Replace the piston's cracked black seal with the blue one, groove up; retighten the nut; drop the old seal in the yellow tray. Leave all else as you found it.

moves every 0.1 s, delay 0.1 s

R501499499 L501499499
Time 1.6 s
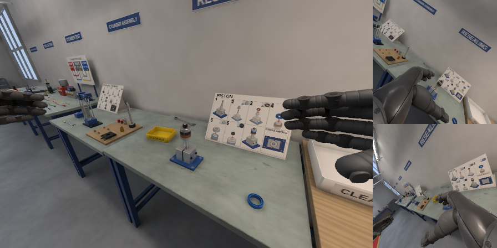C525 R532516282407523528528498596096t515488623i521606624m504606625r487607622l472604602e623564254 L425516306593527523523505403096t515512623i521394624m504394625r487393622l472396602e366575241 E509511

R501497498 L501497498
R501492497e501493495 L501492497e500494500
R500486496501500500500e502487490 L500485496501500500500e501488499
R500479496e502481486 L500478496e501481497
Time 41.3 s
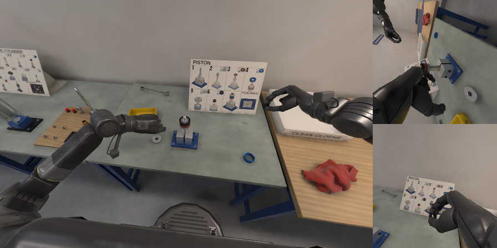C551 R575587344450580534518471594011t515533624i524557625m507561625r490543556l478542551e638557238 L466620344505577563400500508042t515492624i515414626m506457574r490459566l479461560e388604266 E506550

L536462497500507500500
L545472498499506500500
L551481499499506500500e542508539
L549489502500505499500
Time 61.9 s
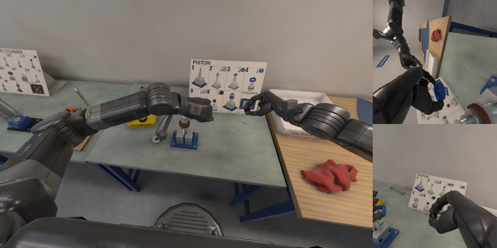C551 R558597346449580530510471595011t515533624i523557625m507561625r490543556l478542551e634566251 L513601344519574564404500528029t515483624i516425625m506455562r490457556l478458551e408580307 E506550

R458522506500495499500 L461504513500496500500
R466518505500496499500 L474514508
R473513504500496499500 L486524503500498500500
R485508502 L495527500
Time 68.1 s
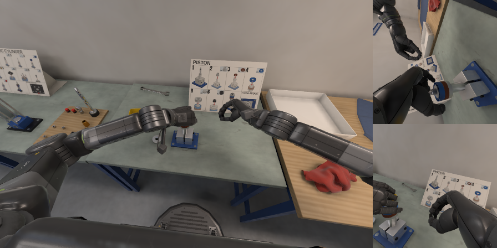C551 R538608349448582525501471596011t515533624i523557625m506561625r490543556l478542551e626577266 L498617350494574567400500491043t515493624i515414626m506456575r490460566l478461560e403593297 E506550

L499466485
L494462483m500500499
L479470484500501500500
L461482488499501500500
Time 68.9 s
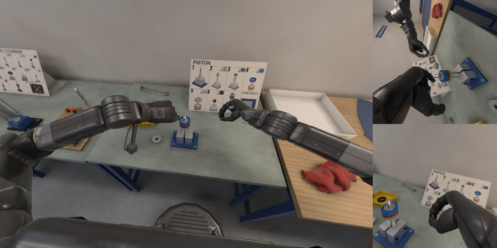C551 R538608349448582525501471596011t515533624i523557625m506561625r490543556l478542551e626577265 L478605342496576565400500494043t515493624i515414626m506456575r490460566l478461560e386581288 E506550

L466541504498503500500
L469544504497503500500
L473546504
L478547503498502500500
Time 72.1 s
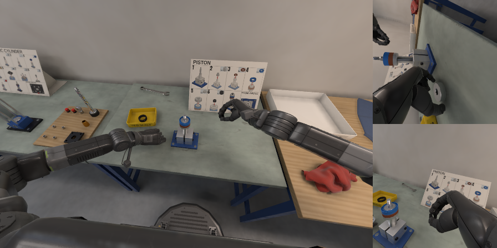C551 R538608349448582525501471596011t515534624i524557625m506561625r490543556l478542551e626577265 L461655349500579562400500500043t515493624i515414626m506456575r490460566l478461560e381587276 E506550

hold
Lt500496500i500504500
hold
Lt500496500i500504500
Lt500496500i500504500
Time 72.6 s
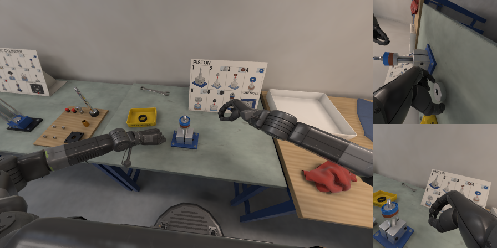C551 R538608349448582525501471596011t515534624i524557625m506561625r490543556l478542551e626577265 L461655349500579562400500500039t515490624i515417626m506456575r490460566l478461560e381587276 E506550

Li500504500
Lt500497500i500505500
Lt500496500i500505500
Li500506500
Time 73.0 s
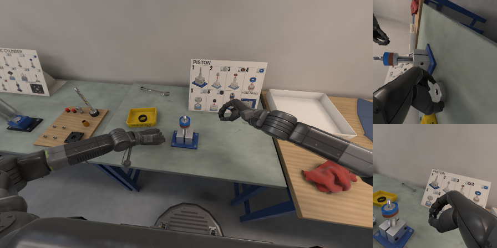C551 R538608349448582525501471596011t515534624i524557625m506561625r490543556l478542551e626577265 L461655349500579562400500500033t515487624i515421626m506456575r490460566l478461560e381587276 E506550

Lt501500500i500501500
Lt501494500i501507499m500500499r500500499l501500499
Lt501487498i502514497m500500497r500500497l501500497
Lt501482497i502518496
Lm500500497r500500497l501500497
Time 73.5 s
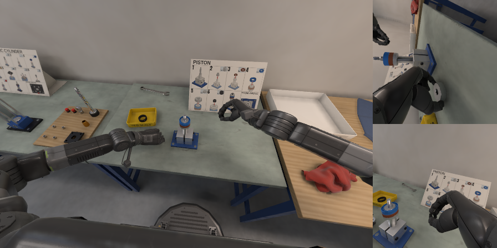C551 R538608349448582525501471596011t515534624i524557625m506561625r490543556l478542551e626577265 L461655349500579562400500500029t515484624i516426625m506456573r490460564l479461558e381587276 E506550

Lt501482497i501518496m500500497r500500497
Lm500500497l501500498
Li502518496m500500497r500500497l500500498
hold
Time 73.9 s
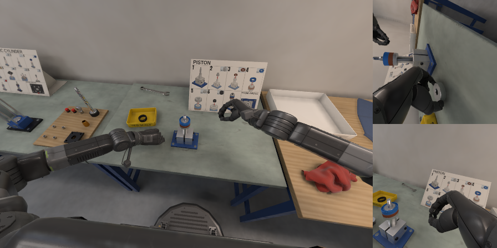C551 R538608349448582525501471596011t515534624i524557625m506561625r490543556l478542551e626577265 L461655349500579562400500500028t515484624i515426625m506456568r490460560l479461555e381587276 E506550

L500497499m500500497r500499497l500500498
L500489499
L500479500m500500497r500499498l500499498
L500470500
L501465499
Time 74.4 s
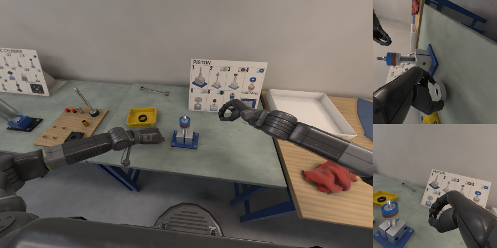C551 R538608349448582525501471596011t515534624i524557625m506561625r490543556l478542551e626577265 L460652349500579562400500500028t515484624i515426625m506456565r490459557l479460552e380586276 E506550

L501460499m500499498r500499499l500499499
L503457500500501500500
L508454500500503500500
L515451499500505500500
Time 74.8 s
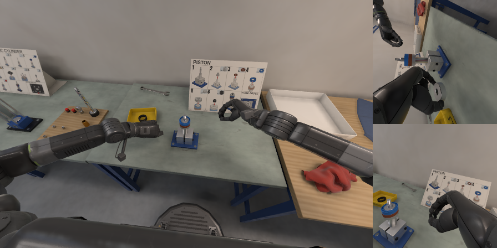C551 R538608349448582525501471596011t515534624i524557625m506561625r490543556l478542551e626577265 L461638349500579562400500500029t515484624i515426625m506455563r490458556l478459551e377580276 E506550

L522450499500507500500
L526450499500508500500
L527450499500508500500
L528451499500508500500
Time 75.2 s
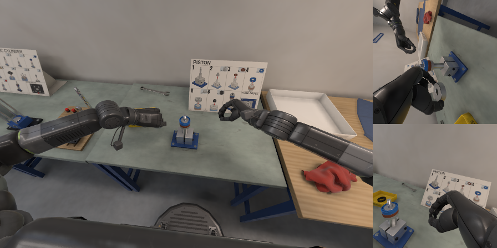C551 R538608349448582525501471596011t515534624i524557625m506561625r490543556l478542551e626577265 L468619349505578562400500508029t515484624i515426625m506455562r490458556l478459551e378575281 E506550

L529457499500508500500
L533465499500507500500
L536478500500505500500
L538489500500503500500
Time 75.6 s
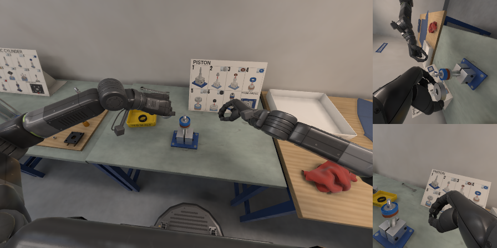C551 R538608349448582525501471596011t515534624i524557625m506561625r490543556l478542551e626577265 L480602349512579561402500519029t515484624i515426625m506455562r490458556l478459551e384573291 E506550

L536498500500502500500
L531501500
L522507499
L513511498500501499500
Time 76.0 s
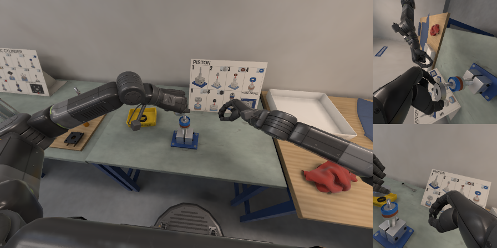C551 R538609349448582525501471596011t515534624i524557625m506561625r490543556l478542551e626577265 L494600350513579560403500522029t515484624i515426625m506455562r490458556l478459551e395575300 E506550

L505509498
hold
L499498499501500500500t499482496r499499500l500499500
hold
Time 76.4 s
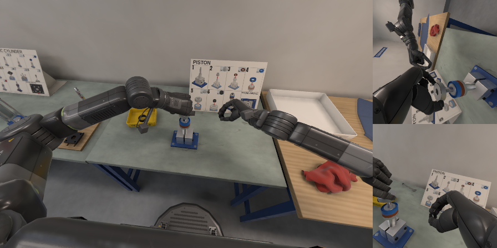C551 R538608349448582525501471596011t515534624i524557625m506561625r490543556l478542551e626577265 L498603350515579560403500523029t515484624i515426625m506455562r490458556l478459551e397578301 E506550

hold
hold
Rt501516495i498495499
hold
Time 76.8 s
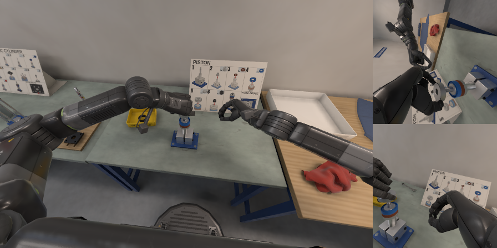C551 R538609349448582525501471596011t515534624i524557625m506561625r490543556l478542551e626577265 L498603350514578560403500523029t514484624i515426625m506455562r489457556l478458551e397578301 E506550

hold
hold
Lt501482497
L499499498
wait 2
L499498499
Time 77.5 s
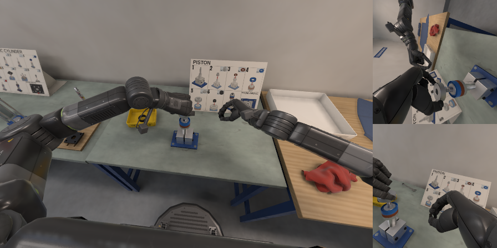C551 R538609349448582525501471596011t515534624i523558626m506561625r490543556l478542551e626577265 L498603350514578560403500523029t514484624i515426625m506455562r489457556l478458551e397578301 E506550

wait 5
L500500499
L501502499
L501504499
L501505499
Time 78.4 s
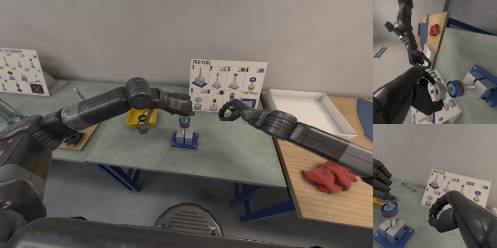C551 R538609349448582525501471596011t515534624i523558626m506561625r490543556l478542551e626577265 L498604350514578560403500523029t514484624i515426625m506455562r489457556l478458551e397578301 E506550

L500507499500499500500
L500508498500498500500
L500508498500496500500t502482497
L500508498500494500500
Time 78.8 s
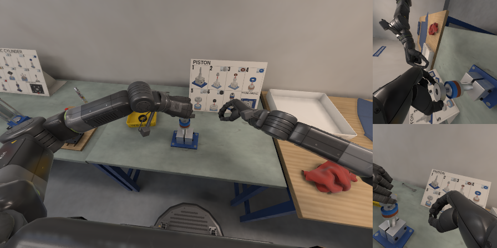C551 R538609349448582525501471596011t515534624i523558626m506561625r490543556l478542551e626577265 L498607350513579560402500522029t514484624i515426625m506455562r489457556l478458551e397579301 E506550

L501508498500491500500
L501507499500490500500
L501507499501491500500
L500506499501492500500
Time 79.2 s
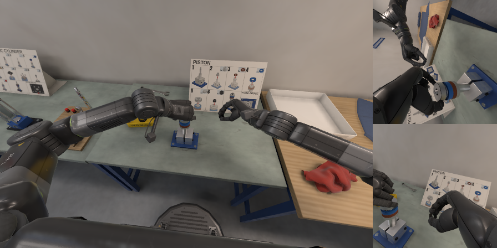C551 R538609349448582525501471596011t515534624i523558626m506561625r490543556l478542551e626577265 L498611350506579561400500510029t515484624i515426625m506455562r489457556l478458551e399583300 E506550

L500504498500494500500e503503500
L500502499500496500500
Rt500515494i499494497m500491496
hold
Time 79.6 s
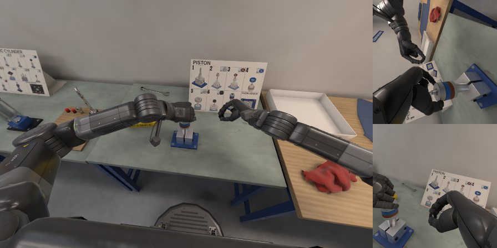C551 R538609349448582525501471596011t515534624i523557626m506561625r490543556l478542551e626578265 L498613350501578562400500502029t515484624i515426625m506455562r489457556l478458551e400585300 E506550

L499500499
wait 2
Lt501491499i501509499
Lt501500500i500501500
Lt500501500i500499500
Lt500501500i500499500
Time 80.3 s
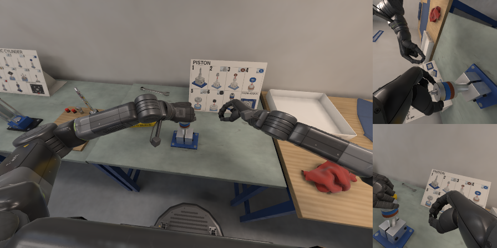C551 R538609349448582525501471596011t515534624i524557625m507561625r490543556l478542551e626578265 L498613350501578562400500502031t514485624i515424625m506455562r489457556l478458551e400585300 E506550

Lt500502500i500498500
Lt500503500i500498500
Lt500507500i500491500m500501504r500501504l501502502
Lm500502507l500501502
Lt501504500m500501509r501503504l500501504
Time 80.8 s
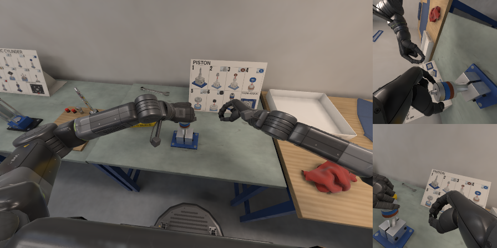C551 R538609349448582525501471596011t515534624i524557625m507561625r490543556l478542551e626578265 L498614350501578562400500502037t514489624i515420626m506455563r490458557l478458551e400585300 E506550

L500499499r500501505l500501503
Lm500500504r500501505l501502504
Lr500499503l501501503
Lm500500502r500500502l501501503
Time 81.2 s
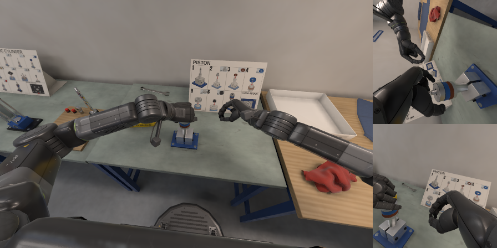C551 R538609349448582525501471596011t515534624i524557625m507561625r490543556l478542551e626578265 L498614350501578562400500502043t515493624i515414625m506457572r490460564l478461556e400585300 E506550

hold
Lr500500501l500500502
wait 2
L499488495
L498476490
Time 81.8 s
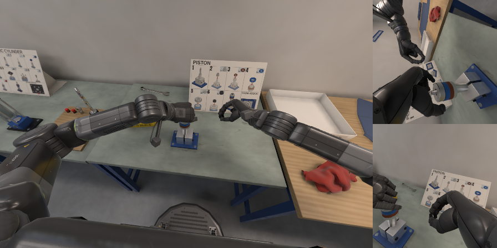C551 R538609349448582525501471596011t515534624i524557625m507561625r490543556l478542551e626578265 L498614350501578562400500502043t515493624i515414625m506457574r490459566l478461560e400585300 E506550

L494465486500499498500
R498498499 L486464486499497496500
R489494500499498496500 L470474493498494492500
R478490500498496492500t501515495i499495499m499490496 L454490502497491487500
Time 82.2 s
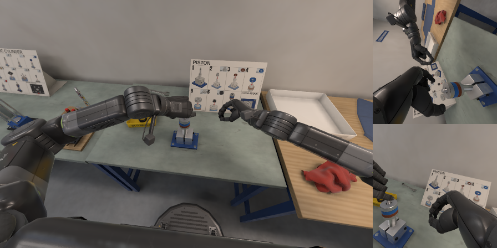C551 R538609349448582525501471596011t515534624i524557625m507561625r490543556l478542551e626578265 L495601345503579562400504500043t515493624i515414625m506457574r490459566l478461560e397581300 E506550

R468486501497493488500 L444502508496489484500
R464485501496493486500 L442506509496489483500
R462484501495492485500 L444507509497489484500
R462484501495492485500 L446507509497489484500
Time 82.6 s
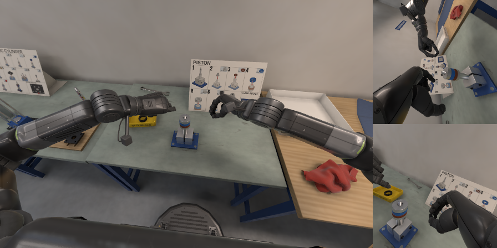C551 R527604350460590518488476596011t515534624i524557626m506561625r490543556l478542551e620575277 L475601348511580559404524485043t515493624i515414625m506457574r490459566l478461560e380577283 E506550

R461483501495492484500 L451507508497490486500
R460483501495492484500 L456506507497491487500
R460488501495491484500 L464504506498493489500
R462495501495492485500 L472503505498494492500
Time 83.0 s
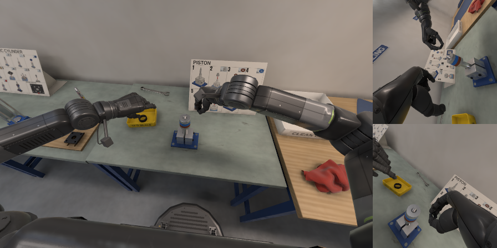C551 R512598350479598507473487595011t515534624i524557626m506561625r490543556l478542551e605567295 L456604351519580557413541471043t515493624i515414625m506457574r490459566l478461560e370568266 E506550

R465502501496493486500 L484501503499496496500
R471507501497494488500
R482513500498496492500
R490515500499497496500
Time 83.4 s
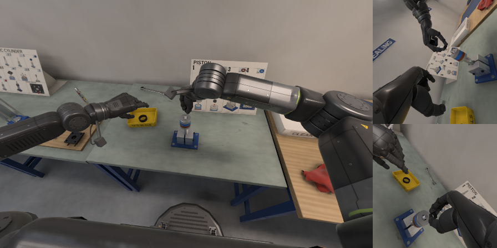C551 R499600350498600501463498593011t515534624i524557626m506561625r490543556l478542551e588561306 L450605352521579557417546467043t515493624i515414625m506457574r490459566l478461560e368563262 E506550

R497511499
R500504499
R501500499500500500500
hold
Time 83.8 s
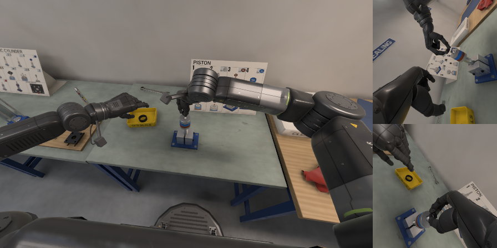C551 R498604350500600500461500592011t515534624i524557626m506561625r490543556l478542551e584562307 L450605352521579557417545467043t515493624i515414625m506457574r490459566l478461560e368564262 E506550

hold
hold
hold
R502498499 L503499499
hold
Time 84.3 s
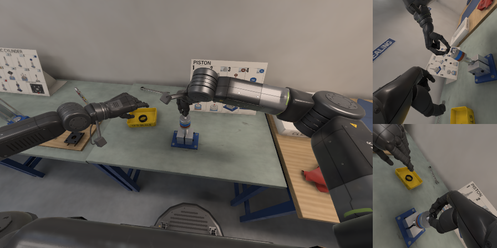C551 R498604350500600500461500592011t515534624i524557626m506561625r490543556l478542551e584562307 L450605352521579557417545467043t515493624i515414625m506457574r490459566l478461560e368564262 E506550

hold
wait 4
R501500499
R501502499
R501503499
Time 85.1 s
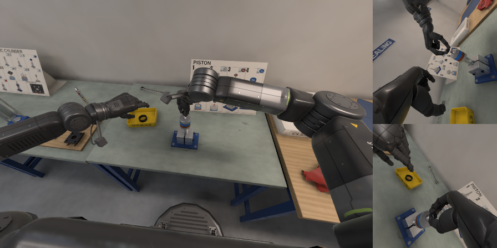C551 R498604350500600500461500592011t515534624i524557626m506561625r490543556l478542551e585562307 L451605352521579557417545467043t515493624i515414625m506457574r490459566l478461560e368564262 E506550

R501504499
R501504499
R501504499
R501503499
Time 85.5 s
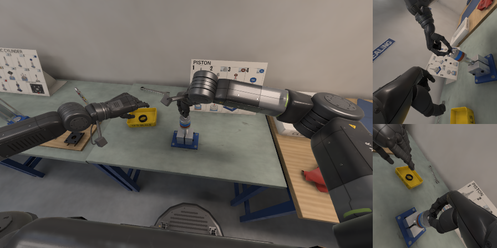C551 R498606350500600500461500592011t515534624i524557626m506561625r490543556l478542551e585563307 L451605352521579557417545467043t515493624i515414625m506457574r490459566l478461560e368564262 E506550

R501504499500501500500
R501503499500508500500
R501503499500516500500
R500502500500525500500
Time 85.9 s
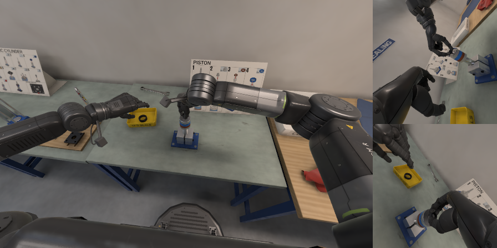C551 R498608350500600500467500594011t515534624i524557626m506561625r490543556l478542551e584564307 L451605352521579557417545467043t515493624i515414625m506457574r490459566l478461560e368564262 E506550

R500501500500531500500
R500500501500534500500
R501500500500532500500
R501500500500521499500
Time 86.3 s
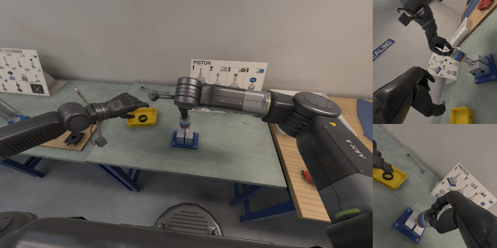C551 R498608351499600500508500600011t515533624i524556625m506561625r490543556l478542551e576565309 L451605352521579557417545467043t515493624i515414625m506457574r490459566l478461560e368564262 E506550

R501500500500509499500
hold
hold
hold
Rt501508498i500498499m500495498
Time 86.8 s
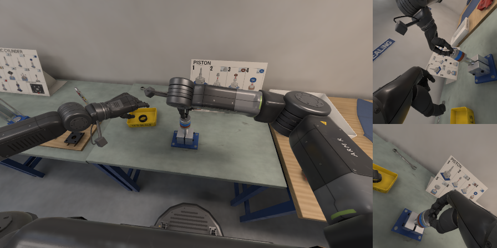C551 R498608351500600500521500598012t515532624i524557626m506561625r490543556l478542551e571564310 L451605352521579557417545467043t515493624i515414625m506457574r490459566l478461560e368564262 E506550

Rt500501500i500500501m500499500
Rt500499500i500501500m500501500
Rt500499500i500502500m500502500
Rt500498500i500503500m500502500
Rt500498500i500503500m500503500
Rt500492500i500511500m500508500r500499504l501498502
Rt500492500i500512500l500499503
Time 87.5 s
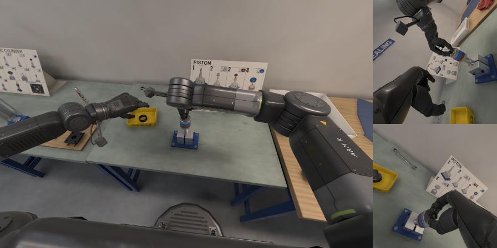C551 R498608351500600500521500598017t514530624i524559626m506564625r490543556l478542551e571565310 L451605352521579557417545467043t515493624i515414625m506457574r490459566l478461560e368564262 E506550

Rt500495500m500505500r500498506l501498505
Rr500500504l500499504
Rr500501503
Rt501500500r500500502l500500502
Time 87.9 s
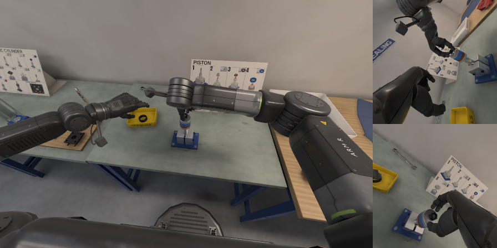C551 R498608351500600500521500598034t514523624i524571626m506571625r490541562l478540556e571565310 L451605352521579557417545467043t515493624i515414625m506457574r490459566l478461560e368564262 E506550

Rr500500502
Rl501500502
Rr500499501
hold
Rr500499501l500499501
R500499499
R496498499500495500500
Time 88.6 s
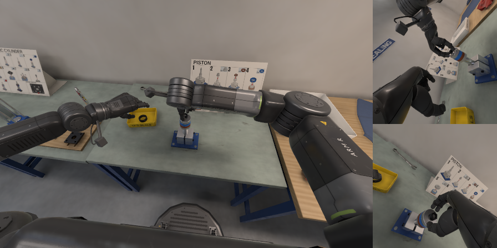C551 R498608351500600500521500598034t515523624i524571626m506571625r490540566l479539560e571565310 L451605352521579557417545467043t515493624i515414625m506457574r490459566l478461560e368564262 E506550

R491497499500491500500
R488496499500488500500
R488496498500488501500
R492497491500492501500
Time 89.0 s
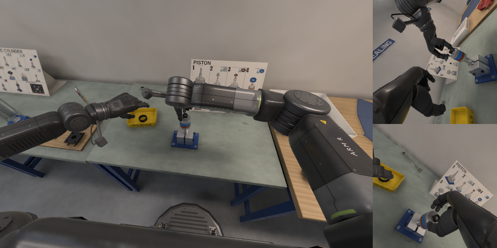C551 R494608351501600500509500600034t515523624i524571626m506571625r490540566l478539560e570564310 L451605352521579557417545467043t515493624i515414625m506457574r490459566l478461560e368564262 E506550

R501498484
R523499485500499500500
R543500494
R539500512
